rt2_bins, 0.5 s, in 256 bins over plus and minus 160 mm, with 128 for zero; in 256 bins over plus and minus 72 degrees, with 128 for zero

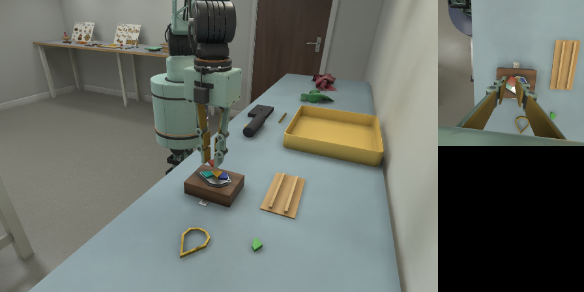R 471 -563 99, -1 1 -100, 100 -8 -1, 28. Camera 759 -1137 462, -38 81 -46, 90 43 2

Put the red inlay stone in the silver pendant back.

0 140 101 116 128 128 142 218
